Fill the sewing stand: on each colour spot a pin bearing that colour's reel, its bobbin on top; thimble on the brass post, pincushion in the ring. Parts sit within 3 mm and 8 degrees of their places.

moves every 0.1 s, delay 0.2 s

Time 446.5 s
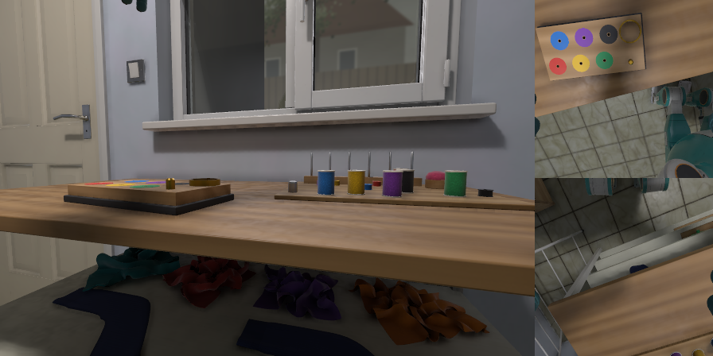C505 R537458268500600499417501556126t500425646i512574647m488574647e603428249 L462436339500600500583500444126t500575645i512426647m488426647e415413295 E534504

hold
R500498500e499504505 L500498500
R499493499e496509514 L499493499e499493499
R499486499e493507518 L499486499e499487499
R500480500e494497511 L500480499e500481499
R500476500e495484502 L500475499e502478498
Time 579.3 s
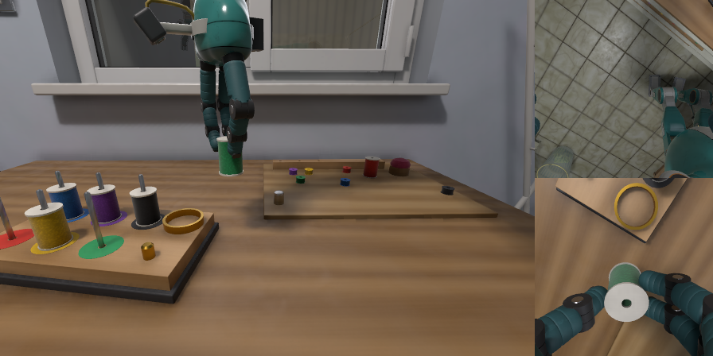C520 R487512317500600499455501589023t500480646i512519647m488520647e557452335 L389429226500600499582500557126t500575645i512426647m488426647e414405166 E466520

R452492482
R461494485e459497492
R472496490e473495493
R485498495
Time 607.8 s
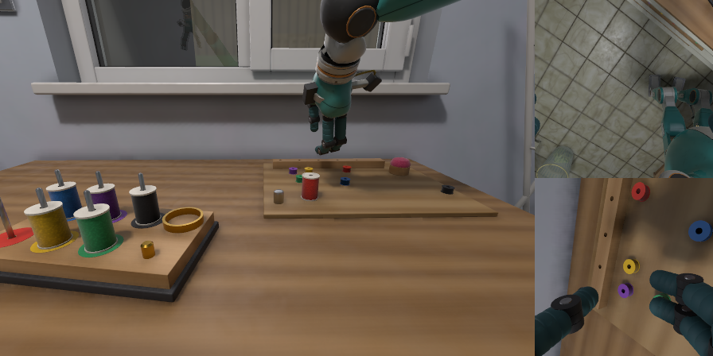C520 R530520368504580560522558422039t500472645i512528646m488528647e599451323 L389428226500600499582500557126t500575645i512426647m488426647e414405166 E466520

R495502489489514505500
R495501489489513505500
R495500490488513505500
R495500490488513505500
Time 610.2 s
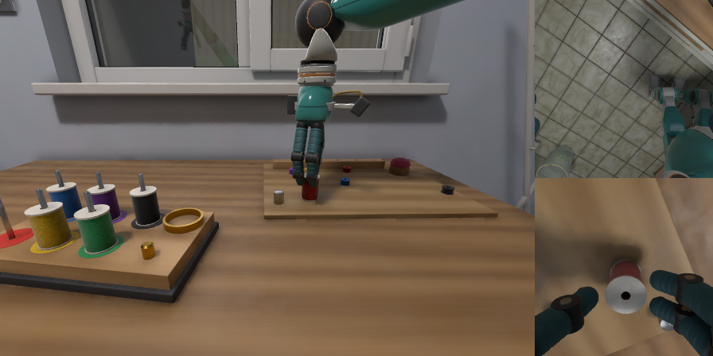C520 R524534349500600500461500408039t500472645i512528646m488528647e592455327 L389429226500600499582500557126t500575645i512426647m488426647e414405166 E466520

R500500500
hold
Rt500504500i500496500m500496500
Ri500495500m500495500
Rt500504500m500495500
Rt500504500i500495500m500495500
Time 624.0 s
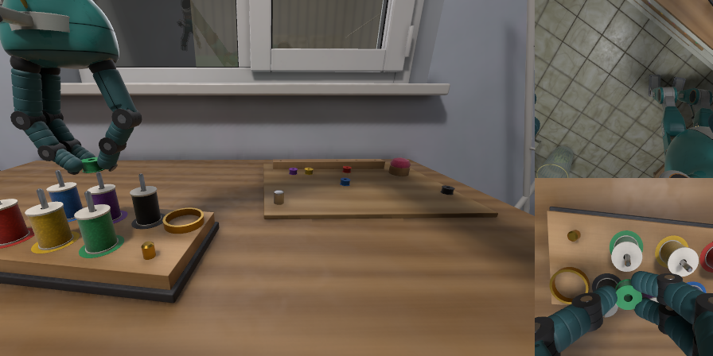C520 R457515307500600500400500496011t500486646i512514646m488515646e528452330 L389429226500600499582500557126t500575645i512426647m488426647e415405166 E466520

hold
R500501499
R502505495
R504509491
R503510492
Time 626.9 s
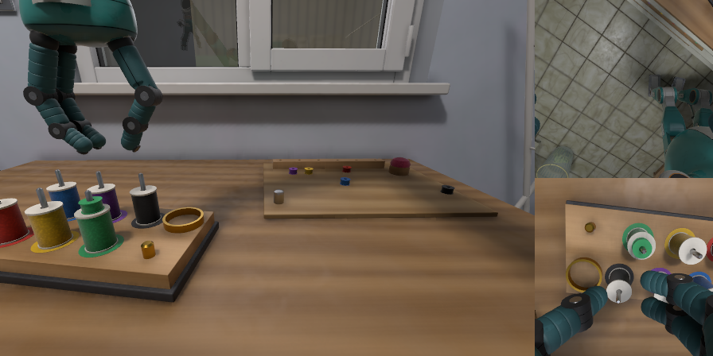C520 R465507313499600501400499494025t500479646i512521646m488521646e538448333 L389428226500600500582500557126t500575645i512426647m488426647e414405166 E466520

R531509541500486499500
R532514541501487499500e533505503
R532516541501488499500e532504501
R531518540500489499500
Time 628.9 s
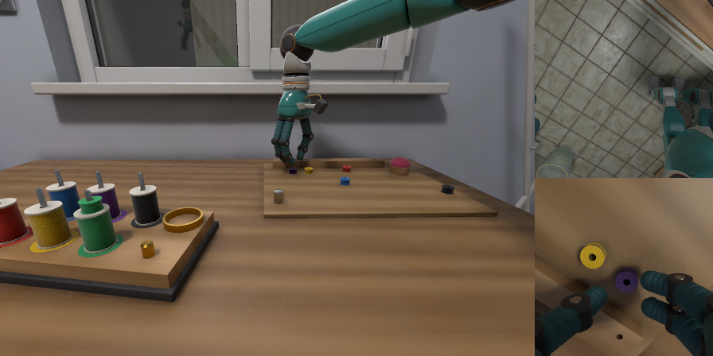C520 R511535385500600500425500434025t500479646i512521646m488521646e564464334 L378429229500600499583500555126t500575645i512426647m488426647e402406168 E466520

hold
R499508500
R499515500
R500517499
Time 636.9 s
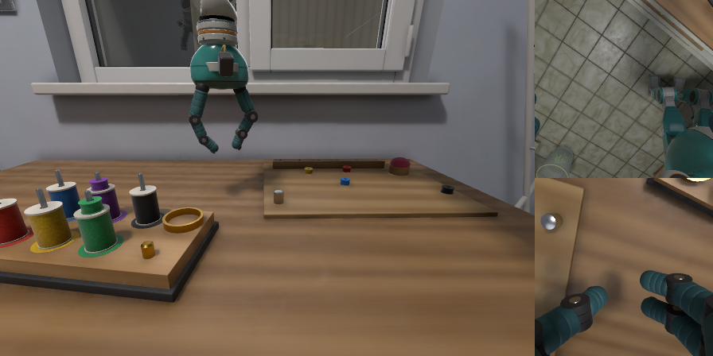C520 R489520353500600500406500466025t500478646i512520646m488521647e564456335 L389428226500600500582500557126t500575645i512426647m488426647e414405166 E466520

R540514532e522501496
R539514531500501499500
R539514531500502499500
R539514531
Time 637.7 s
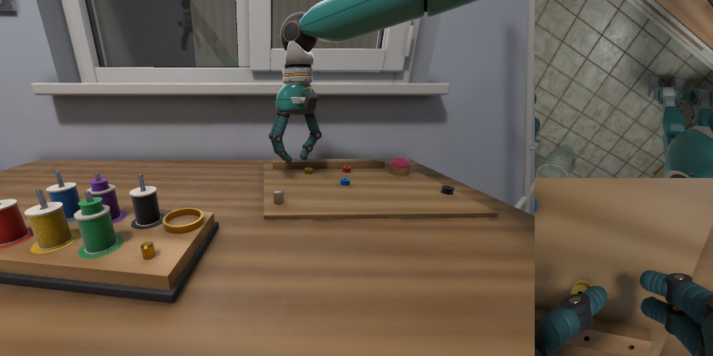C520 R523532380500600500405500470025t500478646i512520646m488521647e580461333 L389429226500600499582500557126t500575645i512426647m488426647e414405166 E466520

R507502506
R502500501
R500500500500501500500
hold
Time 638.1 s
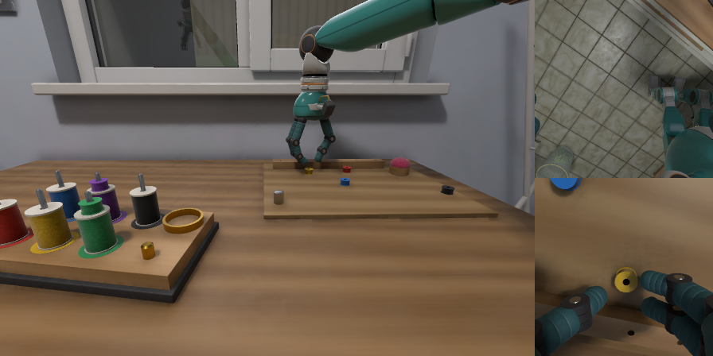C520 R529534385500600500405500470025t500478646i512520646m488521647e581462332 L389429226500600499582500557126t500575645i512426647m488426647e414405166 E466520

hold
R500509499e498500501
R499516499500500499500
R499516499
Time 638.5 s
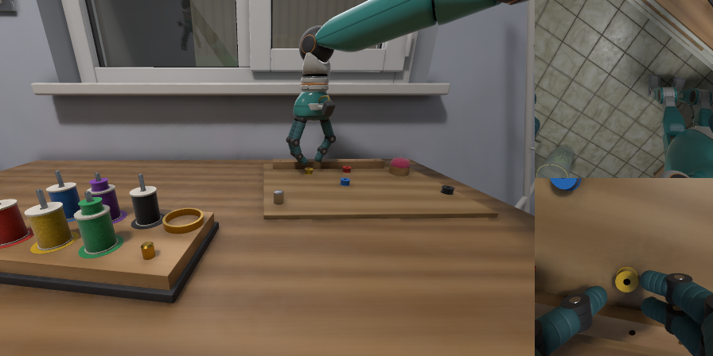C520 R529535385499600500404499471025t500478646i512520646m488521647e580462333 L389429226500600499582500557126t500575645i512426647m488426647e414405166 E466520

R500513500
R500508500
R500502500
hold
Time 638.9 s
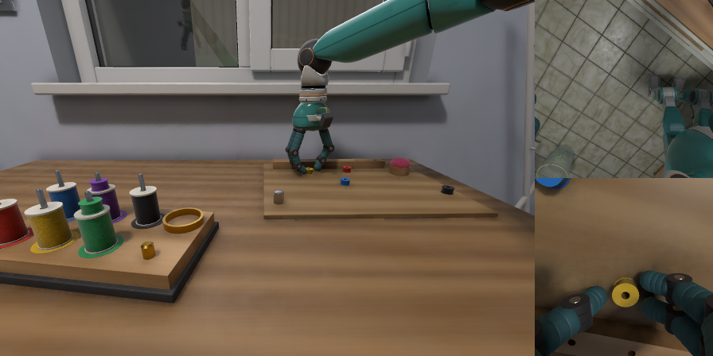C520 R529541385500600500404500471025t500478646i512520646m488520646e579464333 L389429226500600499582500557126t500575645i512426647m488426647e414405166 E466520

hold
Rt500505500i500496500m500496500
hold
Rt500505500i500496500m500496500
R501501500t500505500i500496500m500496500
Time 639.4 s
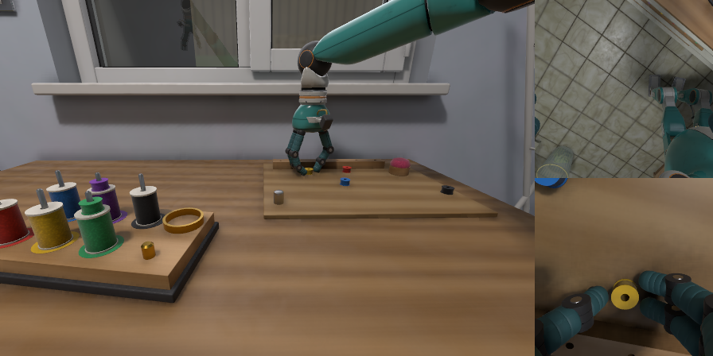C520 R528541385500600500404500471019t500482646i512518646m488518646e579464333 L389429226500600499582500557126t500575645i512426647m488426647e414405166 E466520

Rt500505500i500496500m500496500
Rt500501500i500496500m500496500
Rt500503499i500499500m500499500
Rt500506497i500497498m500496498
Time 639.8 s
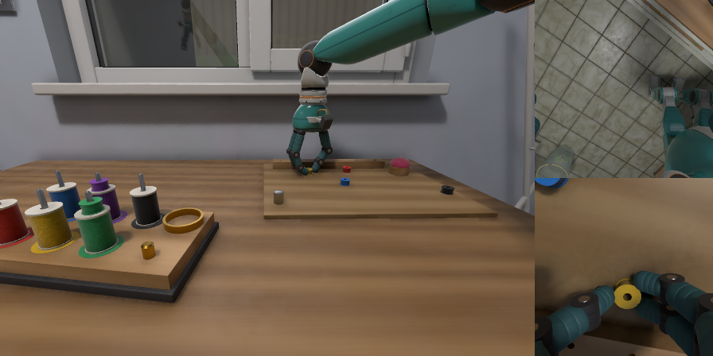C520 R529541385500600500404500471014t500485646i512515647m488516647e579464333 L389429226500600499582500557126t500575645i512426647m488426647e414405166 E466520

Rt500510496i500494498m500494498
Rt500510496i500493498
Ri500493498m500493498
hold
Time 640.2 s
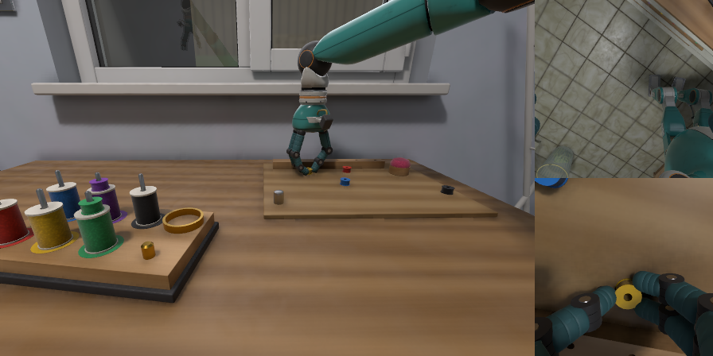C520 R529541385500600500404500471012t500486645i512515646m488515646e579464333 L389429226500600499582500557126t500575645i512426647m488426647e414405166 E466520

hold
R497488497
R491477492
R479473483
R468477474
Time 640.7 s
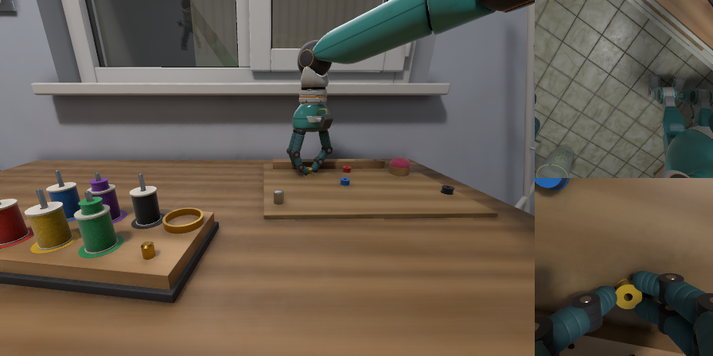C520 R528538384500600500404500471012t500486645i512515646m488515646e580462333 L389429226500600499582500557126t500575645i512426647m488426647e414405166 E466520

R463481470500499500500e491491502
R462485468500498501500e488492503
R461488467e486494503
R460489467499499500500e481497504
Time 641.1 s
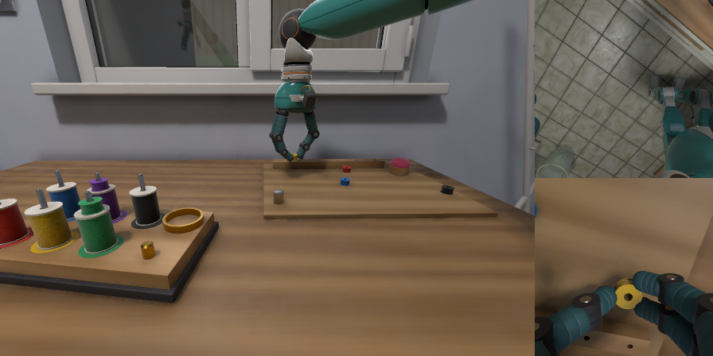C520 R514528373501600500405501470012t500486645i512515646m488515646e577458333 L389429226500600499582500557126t500575645i512426647m488426647e414406166 E466520

R461491467499499500500e476498505
R461491468500499500500e476498504
R461491468500499500500e475497503
R461492467499498501500e470498503
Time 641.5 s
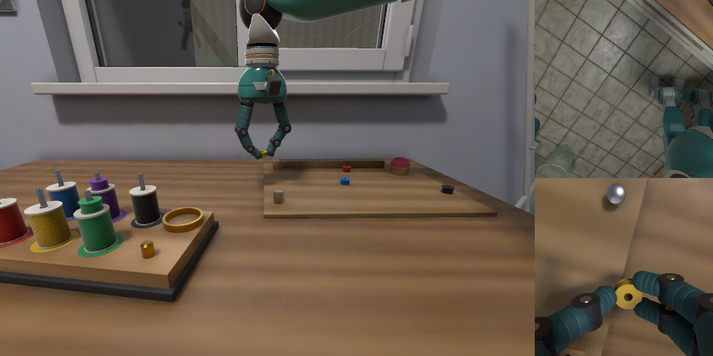C520 R498523358500600500405500468012t500486645i512515646m488515646e567456335 L389428226500600499582500557126t500575645i512426647m488426647e414405166 E466520

R460491466
R461491466
R461490467500499500500
R461491468
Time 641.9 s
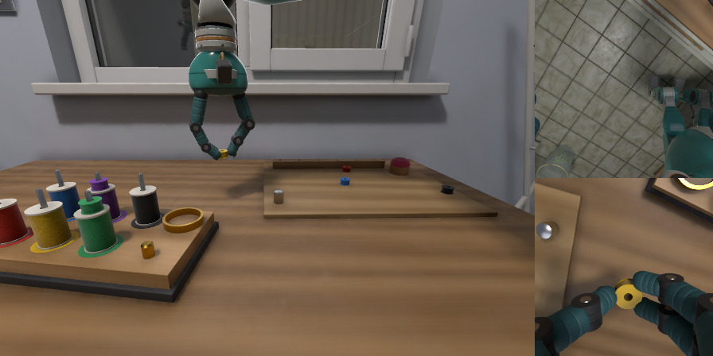C520 R481520343500600500406500466012t500486645i512515646m488515646e554456336 L389428226500600499582500557126t500575645i512426647m488426647e414405166 E466520

R461492467500499500500e461494494
R461491467500498501500
R461491466
R461494466499498500500
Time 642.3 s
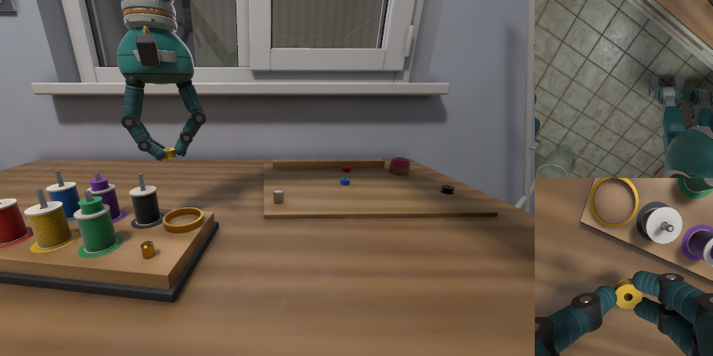C520 R464516329501600500407501464012t500486645i512515646m488515646e537454333 L389428226500600499582500557126t500575645i512426647m488426647e414405166 E466520

R461495467
R463498469
R471503476500500501500e471500486
R481507484
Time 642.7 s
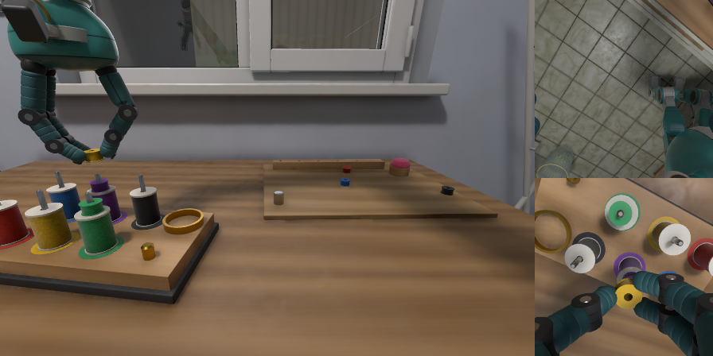C520 R448513314501600500407501462012t500486645i512515646m488515646e519455327 L389429226500600499582500557126t500575645i512426647m488426647e414405166 E466520

R491505492
hold
hold
R506505496
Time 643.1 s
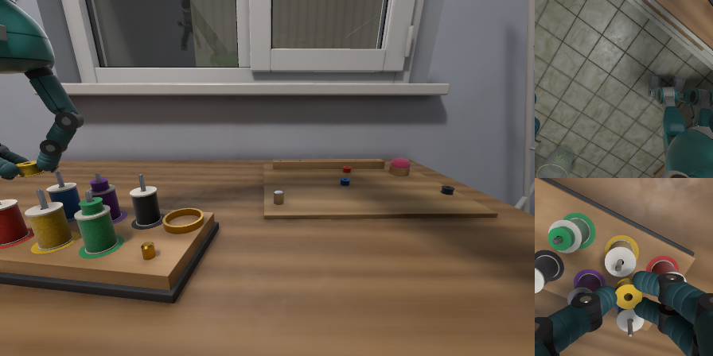C520 R441515308500600500407500462012t500486645i512515646m488515646e514455324 L389429226500600499582500557126t500575645i512426647m488426647e414405166 E466520

R511509492
R509510494
R504509498t500508497i500492497
hold
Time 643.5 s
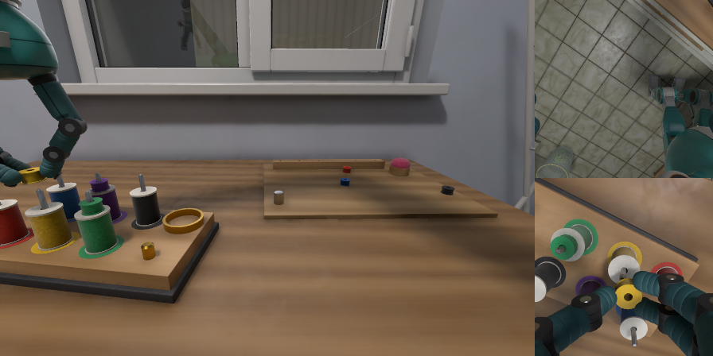C520 R444518306500600500407500462012t500486645i512515646m488515646e517456325 L389429226500600499582500557126t500575645i512426647m488426647e414405166 E466520

R500502500
hold
hold
R499505500
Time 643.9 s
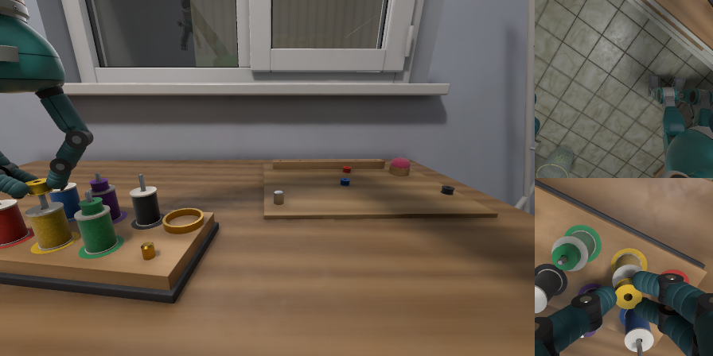C520 R444520306500600500407500462011t500486645i512515646m488515646e517457326 L389429226500600499582500557126t500575645i512426647m488426647e414405166 E466520

R498510500
R499512500
R499509500t500506498i500494498m500495498
R499505500t500502499i500498499m500498499
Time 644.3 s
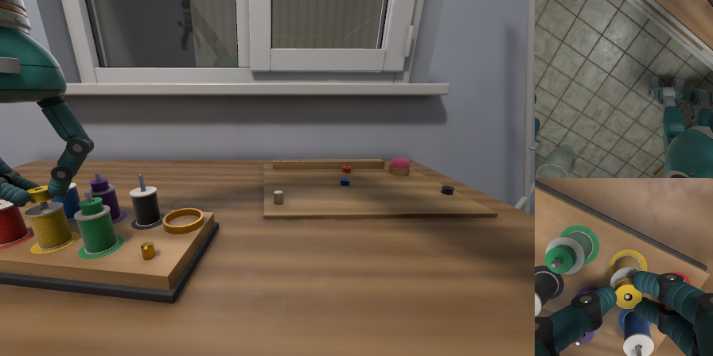C520 R444523306500600500407500462011t500486645i512515646m488515646e516459325 L389429226500600499582500557126t500575645i512426647m488426647e414405166 E466520

R500503500t500499500i500501500m500501500
Rt500498500i500502500m500502500
Rt500497500i500504500m500503500
R500500501t500496500i500505500m500505500
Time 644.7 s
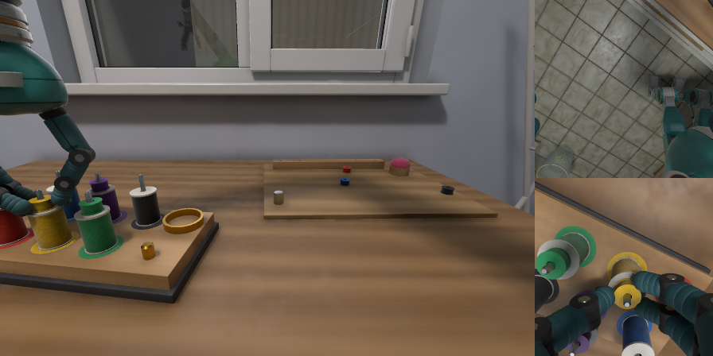C520 R444525305500600500407500462015t500484646i512516646m488516646e516460325 L389429226500600499582500557126t500575645i512426647m488426647e414405166 E466520

hold
R500500500i500504500
Ri500502500
R501495500
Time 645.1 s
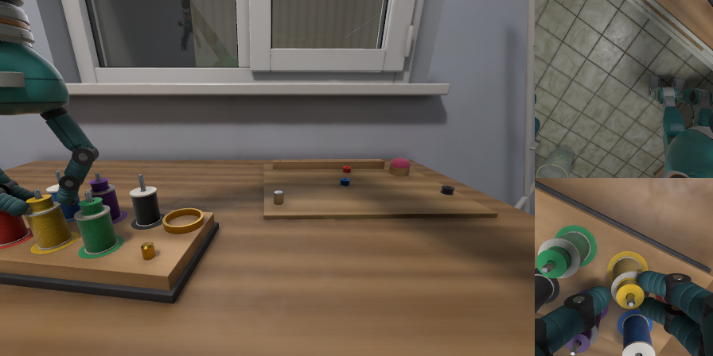C520 R444525306500600500407500462023t500480646i512520646m488520646e516460325 L389429226500600499582500557126t500575645i512426647m488426647e414405166 E466520

R503481502t500499500i500499500m500499500
R508468505e509480503
R520465512t500498500m500499500
R532472519500501500500t500499500m500500501
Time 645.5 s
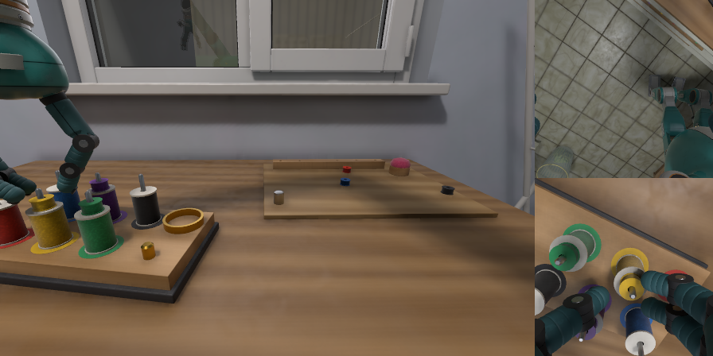C520 R445517307500600500407500462024t500480646i512521646m488520646e518456326 L389429226500600499582500557126t500575645i512426647m488426647e414405166 E466520

R541488524500502500500
R545503526500503500500
R546511527500503500500e548501512
R546512527500503499500
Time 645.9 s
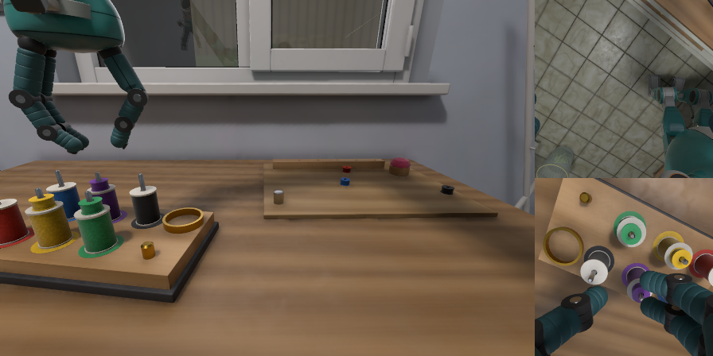C520 R461511316499600500406499465024t500479646i512520646m488520647e535452333 L389429226500600500582500557126t500575645i512426647m488426647e414405166 E466520

R546512526500502499500
R546513527500502499500
R546512527500502499500
R546512526500502500500e546500496
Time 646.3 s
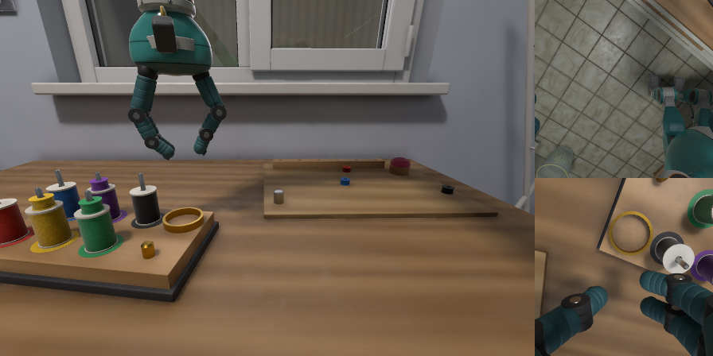C520 R481516329500600500405500468024t500479646i512520646m488520647e556453336 L389428226500600500582500557126t500575645i512426647m488426647e414405166 E466520

R546512526500502500500e544497493
R546513526500503499500
R546513526
R546513526500502499500
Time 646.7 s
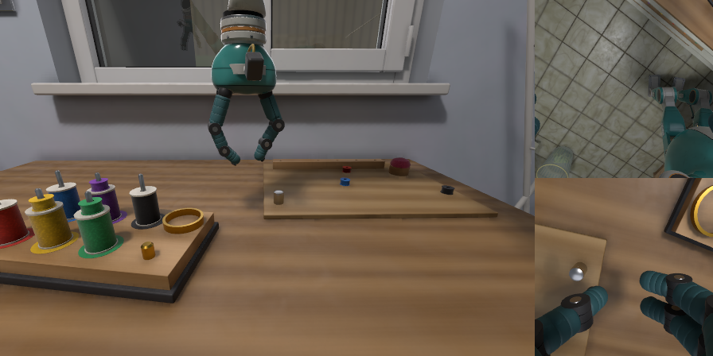C520 R501522340500600500404499472024t500479646i512520646m488520647e576453333 L389429226500600500582500557126t500575645i512426647m488426647e414405166 E466520

R546512527500502499500
R546512527500502500500
R546512526501502500500
R546512526501502499500
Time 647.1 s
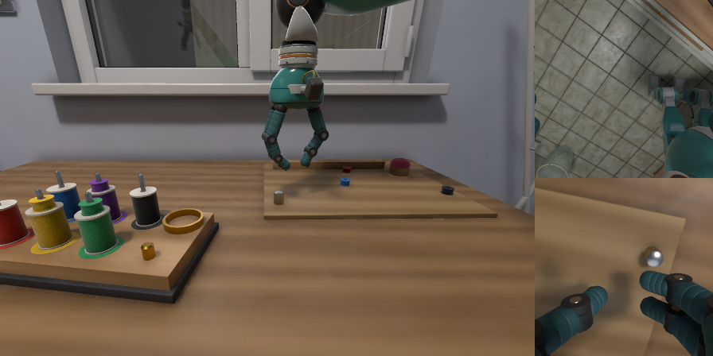C520 R521527352500600499403500474024t500479646i512520646m488520647e590454328 L389429226500600500582500557126t500575645i512426647m488426647e414405166 E466520

R544512525500503499500
R541511523
R533509519
R523506513500501500500
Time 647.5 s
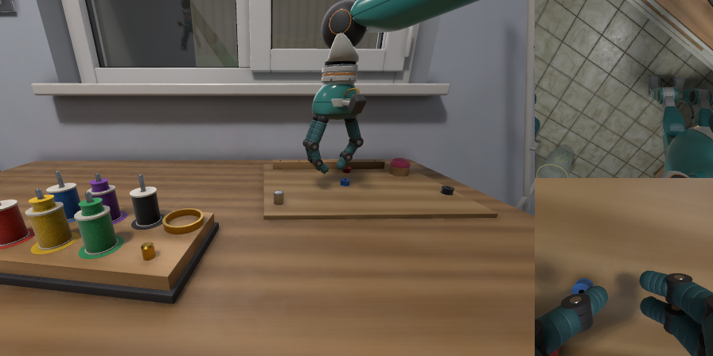C520 R540533363500600500402500478024t500479646i512520646m488520647e599453323 L389429226500600500582500557126t500575645i512426647m488426647e414405166 E466520

R512503507
hold
hold
R499508500
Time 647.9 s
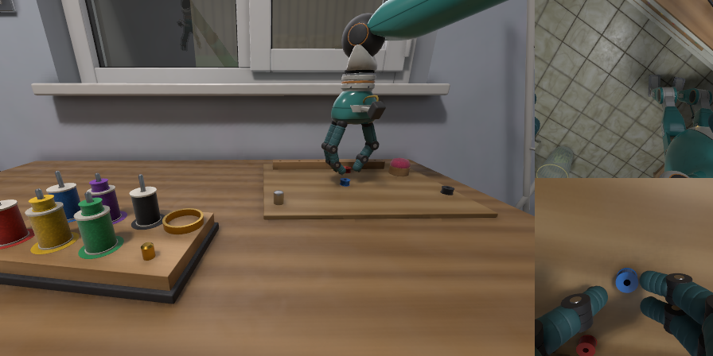C520 R546534367500600500402500479024t500479646i512520646m488520647e601453321 L389429226500600500582500557126t500575645i512426647m488426647e414405166 E466520

R499516500e495501503
R499518499e495503504
R499512500501500500500
R500507500
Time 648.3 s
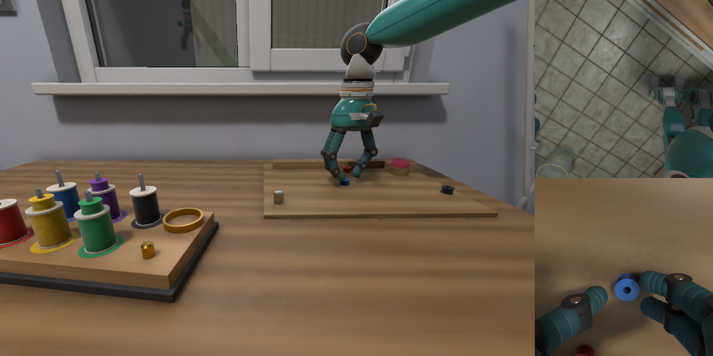C520 R545539367500600500402500479024t500479646i512520646m488520647e600454323 L389429226500600499582500557126t500575645i512426647m488426647e414405166 E466520

hold
Rm500501500
hold
Rt500505500i500497501m500495500
Ri500496501
Rt500505500i500496500m500494500
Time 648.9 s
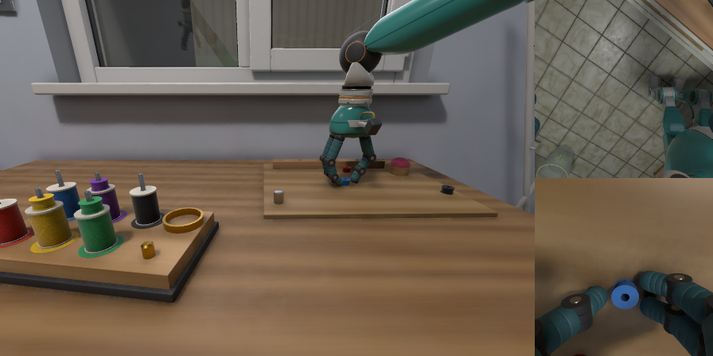C520 R545541367500600500402500479024t500479646i512520646m488520647e600454323 L389429226500600499582500557126t500575645i512426647m488426647e414405166 E466520

Rt500505500i500494500m500494500
Rt500505500i500494500m500494500
Rt500500499i500495500m500499500
Rt500503498i500498499m500497498
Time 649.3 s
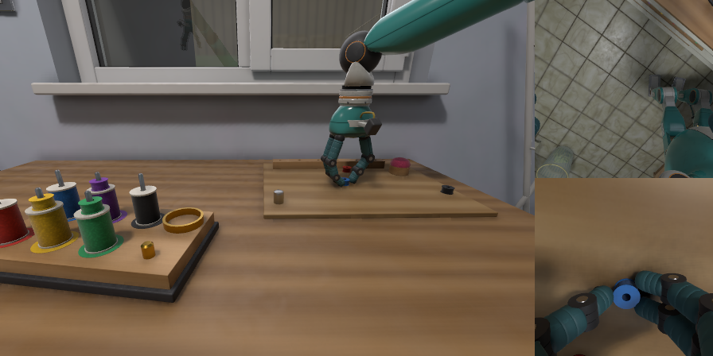C520 R545541367500600500402500479014t500484646i512515647m488515647e600454323 L389429226500600499582500557126t500575645i512426647m488426647e414405166 E466520

Rt500507497i500496498m500494497
Rt500512496i500495497m500492497
Rt500512496i500493497m500491497
hold
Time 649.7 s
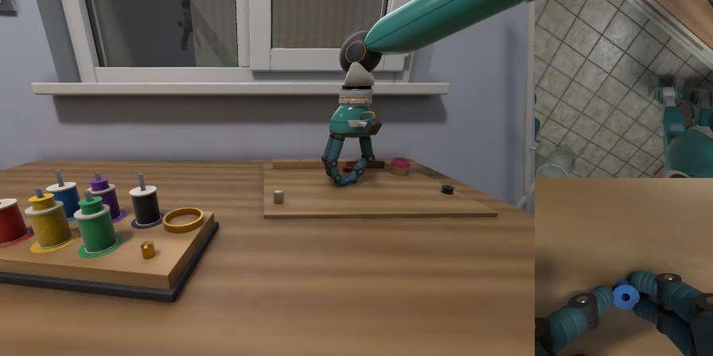C520 R546541367500600500402500479012t500485645i512513647m488514647e600454323 L389429226500600499582500557126t500575645i512426647m488426647e414405166 E466520

Rt500510496
hold
hold
R495487498
R488475496
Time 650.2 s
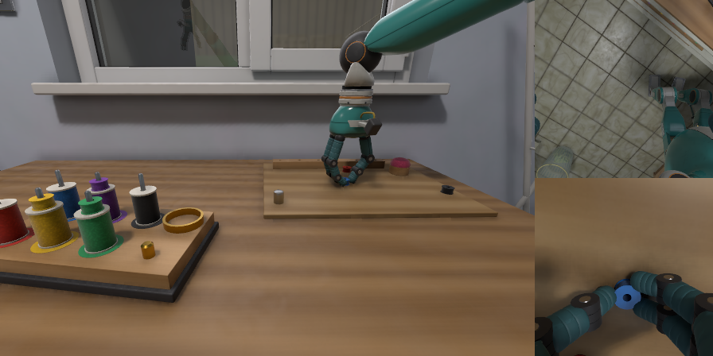C520 R546541367500600500402500479011t500486645i512513646m488514647e600454323 L389428226500600499582500557126t500575645i512426647m488426647e414405166 E466520

R474473491
R460478486
R453482484
R452486483e473501514
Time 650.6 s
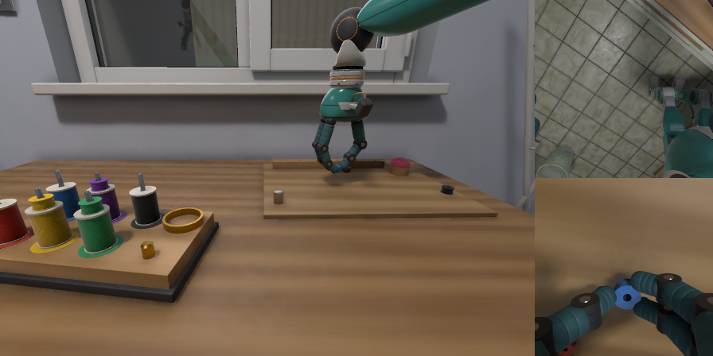C520 R535531363500600501402500479011t500486645i512513646m488514647e597453324 L389428226500600499582500557126t500575645i512426647m488426647e414405166 E466520

R451489482e469501515
R450490482e466501515
R450491483
R451491483
